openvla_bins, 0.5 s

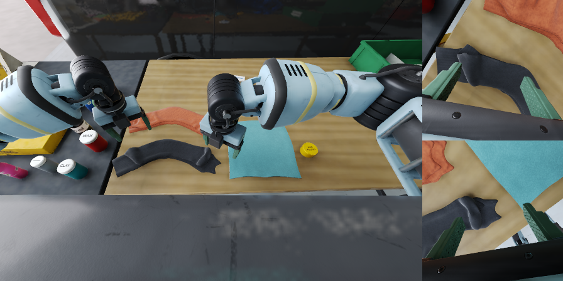R 32 23 477, 2 51 86, 87 42 -27, 88. L -261 -30 509, -2 51 86, 88 -40 25, 90. Base. Head 0 58. Camera 518, 0 -53 -85

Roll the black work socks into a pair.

128 128 128 128 128 128 205 128 128 128 128 128 128 209 123 71 130 128 128
